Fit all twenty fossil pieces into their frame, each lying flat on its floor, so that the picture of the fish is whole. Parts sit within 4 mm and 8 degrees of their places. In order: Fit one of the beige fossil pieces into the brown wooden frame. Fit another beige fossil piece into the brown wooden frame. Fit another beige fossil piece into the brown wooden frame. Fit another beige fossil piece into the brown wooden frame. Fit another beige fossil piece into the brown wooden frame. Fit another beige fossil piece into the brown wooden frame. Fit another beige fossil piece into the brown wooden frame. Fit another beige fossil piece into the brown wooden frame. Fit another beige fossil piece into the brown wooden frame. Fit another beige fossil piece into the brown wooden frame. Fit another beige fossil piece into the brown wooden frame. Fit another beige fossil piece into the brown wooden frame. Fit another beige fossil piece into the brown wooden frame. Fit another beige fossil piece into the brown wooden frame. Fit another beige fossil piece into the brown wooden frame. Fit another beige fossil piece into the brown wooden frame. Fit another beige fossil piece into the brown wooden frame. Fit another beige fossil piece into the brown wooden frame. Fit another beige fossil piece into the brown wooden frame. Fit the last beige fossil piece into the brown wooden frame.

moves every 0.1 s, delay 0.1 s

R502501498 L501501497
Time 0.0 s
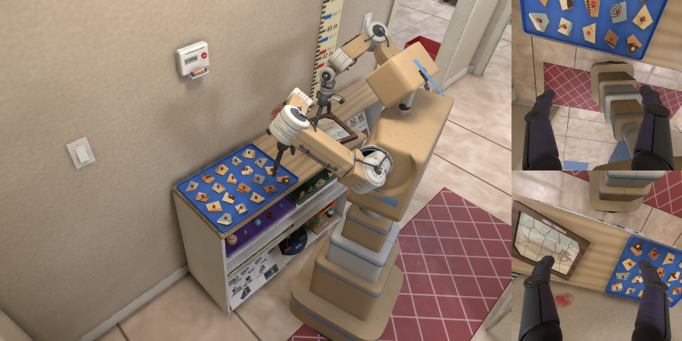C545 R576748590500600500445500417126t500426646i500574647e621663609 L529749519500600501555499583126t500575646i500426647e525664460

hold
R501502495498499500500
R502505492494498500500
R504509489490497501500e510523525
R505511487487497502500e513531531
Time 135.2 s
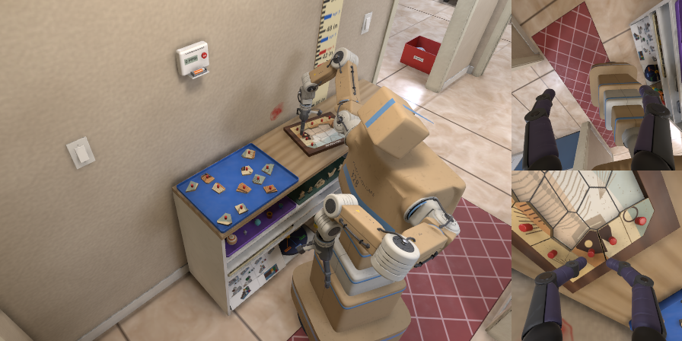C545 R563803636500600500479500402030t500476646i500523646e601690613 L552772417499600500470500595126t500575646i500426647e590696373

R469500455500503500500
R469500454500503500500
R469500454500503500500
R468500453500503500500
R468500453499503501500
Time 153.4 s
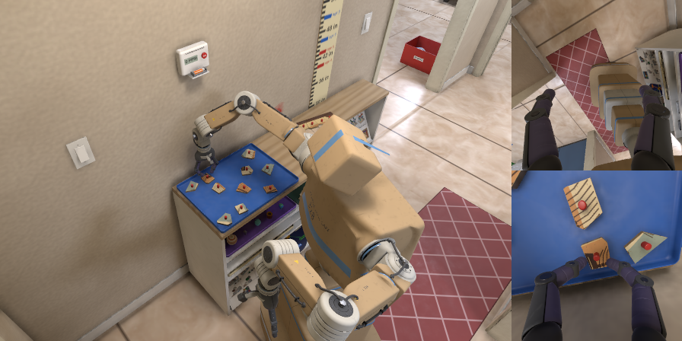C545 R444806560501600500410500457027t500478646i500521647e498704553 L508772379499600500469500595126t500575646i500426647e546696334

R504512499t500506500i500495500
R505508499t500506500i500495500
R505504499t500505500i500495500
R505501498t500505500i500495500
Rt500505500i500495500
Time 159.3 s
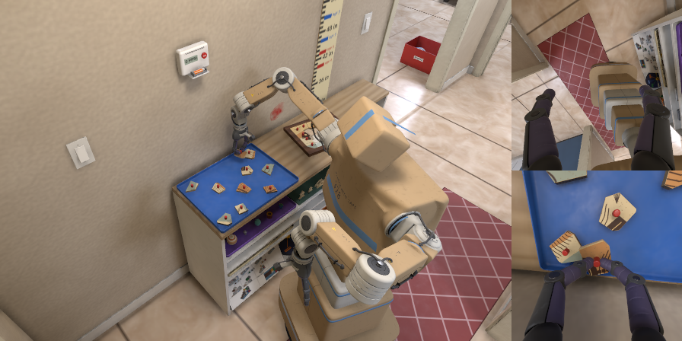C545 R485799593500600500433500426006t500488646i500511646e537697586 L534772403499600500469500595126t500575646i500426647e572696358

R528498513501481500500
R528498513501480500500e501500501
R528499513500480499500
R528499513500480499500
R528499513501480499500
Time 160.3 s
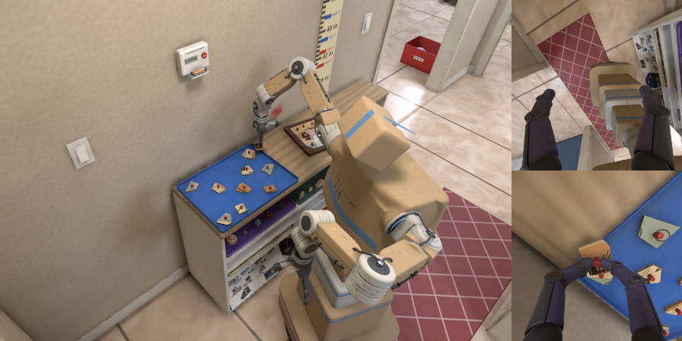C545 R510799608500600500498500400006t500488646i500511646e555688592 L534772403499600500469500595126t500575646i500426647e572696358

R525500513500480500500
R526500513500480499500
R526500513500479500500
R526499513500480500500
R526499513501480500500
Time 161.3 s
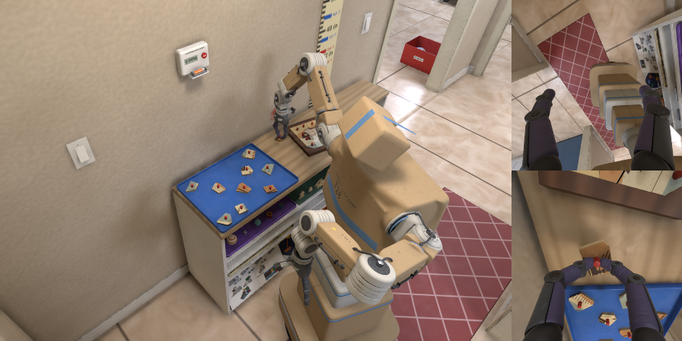C545 R534799623500600500564500423006t500488646i500511646e563682591 L534772403499600500469500595126t500575646i500426647e572696358

R527499513500480500500
R526499513500480500500
R526500513501480500500
R526500513501480500500
R526500513500480499500
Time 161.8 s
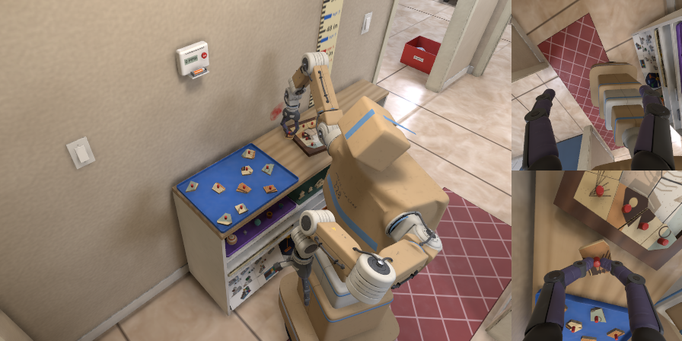C545 R547799630499600500587501450006t500488646i500511646e566682591 L534772403499600500469500595126t500575646i500426647e572696358

R526500513500480499500
R526501513500480500500
R526500513500480500500
R526500513501480500500
R526500513501480500500
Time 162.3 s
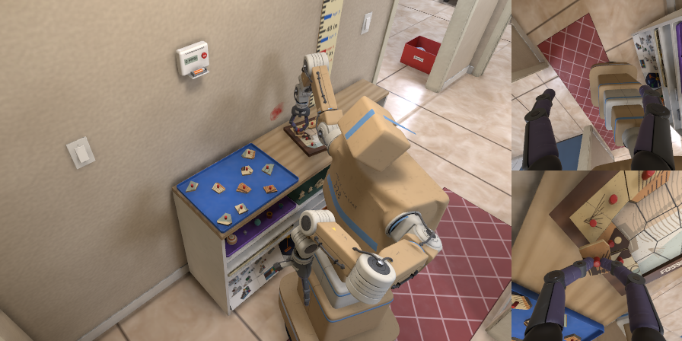C545 R559799637500600500599500484006t500488646i500511646e567684593 L534772403499600500469500595126t500575646i500426647e572696358

R526500513500480500500
R526500513500481500500
R524502511500482500500
R522502510500484500500
R515504506501489500500
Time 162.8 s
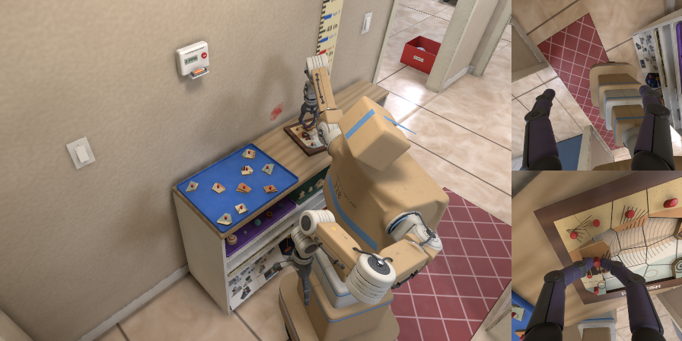C545 R572799644500600500598500519006t500488646i500511646e570688597 L534772403499600500469500595126t500575646i500426647e572696358

R510504503501493500500
R505504500
R503503500
hold
hold
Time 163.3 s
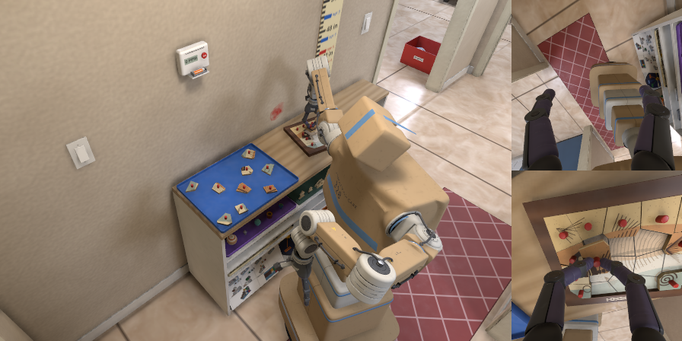C545 R576801647500600500595500530006t500488646i500511646e571691598 L534772403499600500469500595126t500575646i500426647e572696358

hold
hold
R502501498
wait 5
R503500498
Rt500510496i500483492
hold
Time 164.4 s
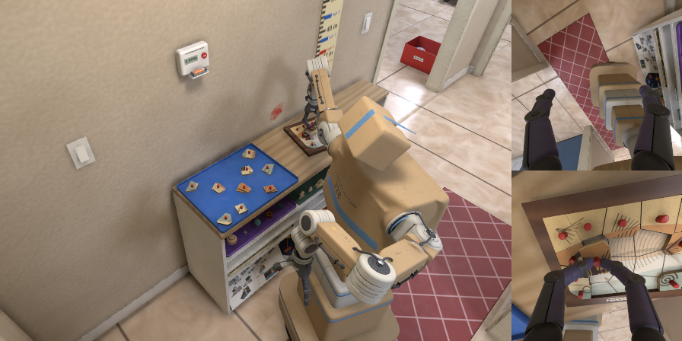C545 R576801647500600501595500530006t500488646i500511646e571691598 L534772403499600500469500595126t500575646i500426647e572696358

hold
R505505498
R506510498
R506512498
R504510498
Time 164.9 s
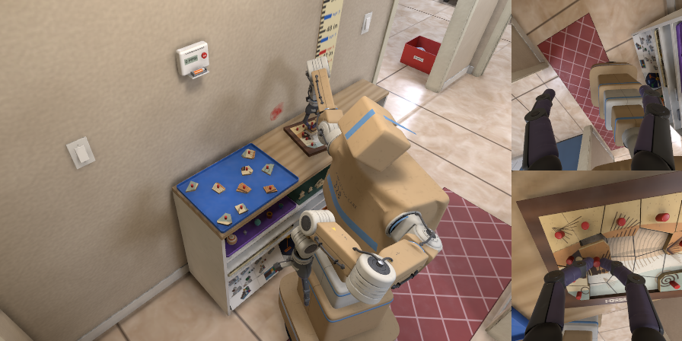C545 R577803646500600501595500530006t500488646i500511646e571693599 L534772403499600500469500595126t500575646i500426647e572696358

R503508499
R502507499
R500505500
R499504500
R498503501
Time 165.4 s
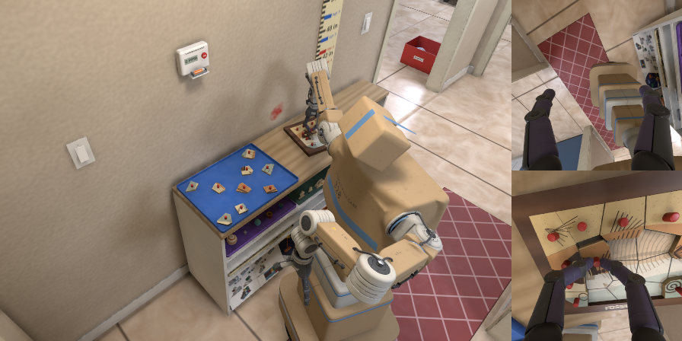C545 R577807647500600501595500530006t500488646i500511646e571696600 L534772403499600500469500595126t500575646i500426647e572696358

R498502501
R499502501
R501503499
hold
R502501498
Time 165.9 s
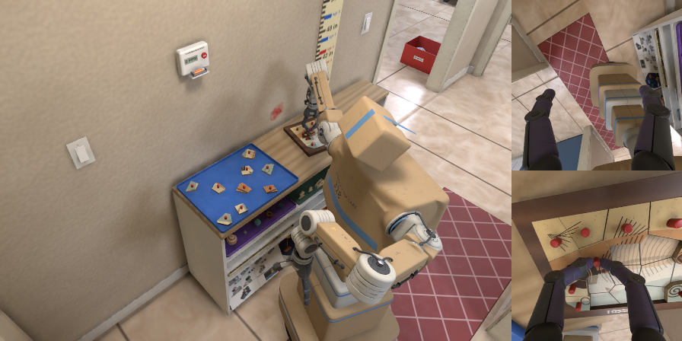C545 R575808648500600501595500530006t500488646i500511646e571697601 L534772403499600500469500595126t500575646i500426647e572696358

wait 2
Rt500505498i500491496
R502500498499499500500t500500499i500499500
R502499498t500498500i500502500
R502497499500500500500t500496500i500504500
R502491498t500490500i500511500
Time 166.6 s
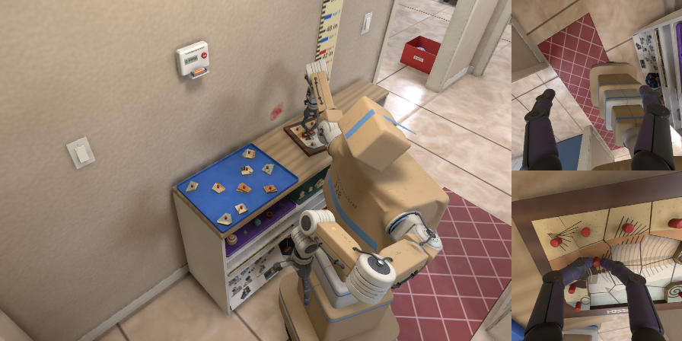C545 R575808648500600500595500531010t500486646i500513647e571697601 L534772403499600500469500595126t500575646i500426647e572696358

R501486496500501500500t500490500i500511500
R496485491500503500500t500494500i500508500
R489489483500506500500
R480493472500511500500i500501500
R472498462499515500500
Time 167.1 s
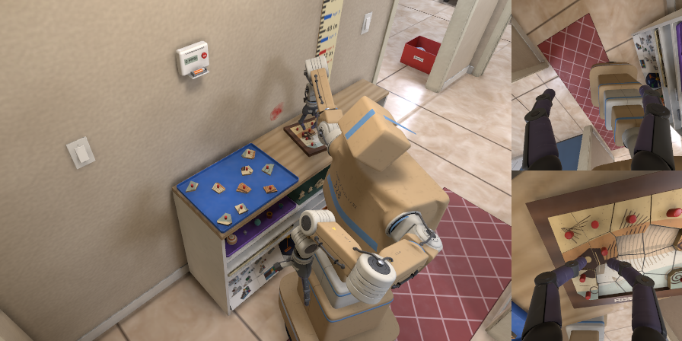C545 R572802643500600501597500524031t500476646i500524647e569691598 L534772403499600500469500595126t500575646i500426647e572696358

R468500457499516500500
R468500457500516500500
R467500456500517500500
R467500456499517500500
R466500455499517500500
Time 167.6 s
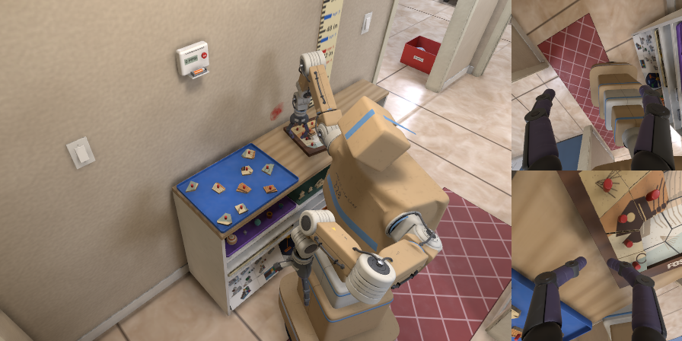C545 R554802622500600501600500494031t500476646i500524647e563681590 L534772403499600500469500595126t500575646i500426647e571696358

R467500456500516500500
R467500456500517500500
R466500456499517501500
R466500456499517501500e475511498
R467501457500517500500e471513497
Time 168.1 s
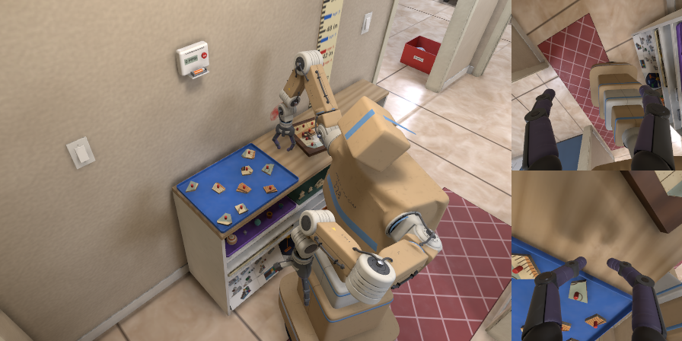C545 R535802599500600500594500465031t500476646i500524647e558677584 L534772403499600500469500595126t500575646i500426647e571696358

R466501456500517500500e470515496
R466500455499517501500e469516495
R466500455499517501500e469517495
R466500455499517500500e470523499
R466500455499517500500e469524496
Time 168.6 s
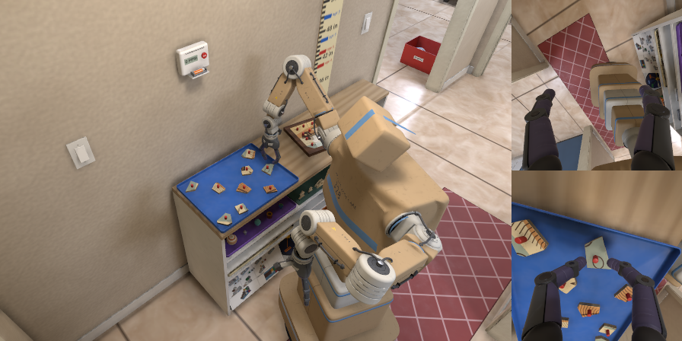C545 R517802578500600500579500438031t500476646i500524647e546679579 L534772403499600500469500595126t500575646i500426647e572696358

R464499455500518501500e465521488
R465500455500518501500e464523485
R466500454499517501500e465526485
R468501456499516501500e468527485
R470502459499515501500e469527483
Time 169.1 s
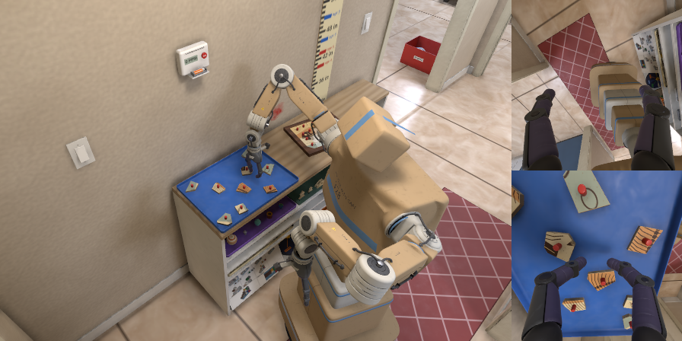C545 R498802556500600501556500417031t500476646i500524647e533686573 L534772403499600500469500595126t500575646i500426647e572696358

R478503467499512500500e474524484
R486504477499508500500
R495504488
R500503495500501501500
R502501498
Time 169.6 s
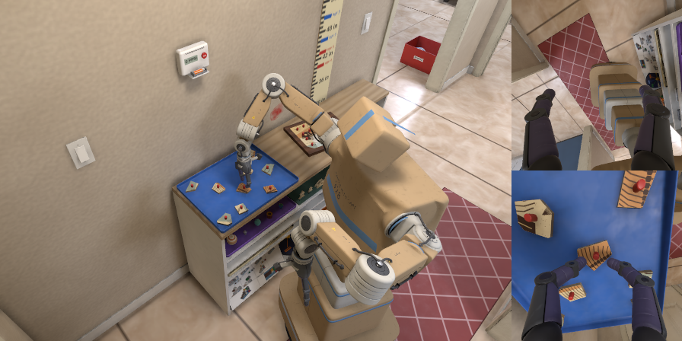C545 R489804544501600500543500410031t500476646i500524647e523692566 L534772403499600500469500595126t500575646i500426647e572696358

hold
hold
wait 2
R502505499t500505500i500495500
R502511499
R502514499t500505500i500495500
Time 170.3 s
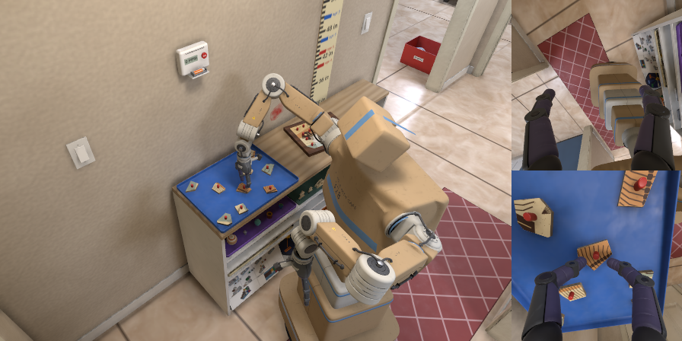C545 R488805544500600500543500410029t500477646i500523647e523693566 L534772403499600500469500595126t500575646i500426647e572696358

R502514499t500505500i500495500
R503509499t500505500i500495500
R503505498t500505500i500495500
Rt500505500i500495500
Rt500505500i500495500
